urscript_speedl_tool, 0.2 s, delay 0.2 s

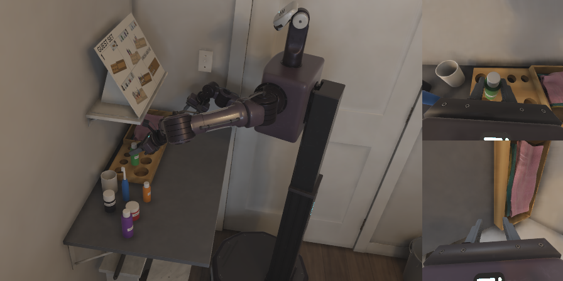R -44 1042 1710, -51 83 21, -85 -53 3, 45. L -261 1030 1368, -77 62 17, 21 0 98, 34. Base. Camera 1160, 4 57 82, 100 -7 0

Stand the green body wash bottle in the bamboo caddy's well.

speedl(in_tool([0.000, 0.000, 0.000, 0.00, 0.00, 0.00]), a=5) # right
rq_move(151) # right
speedl(in_tool([0.044, 0.026, 0.099, -0.01, -0.01, 0.01]), a=5) # left
rq_move(183) # left
set_base([0.000, 0.000, 0.00])
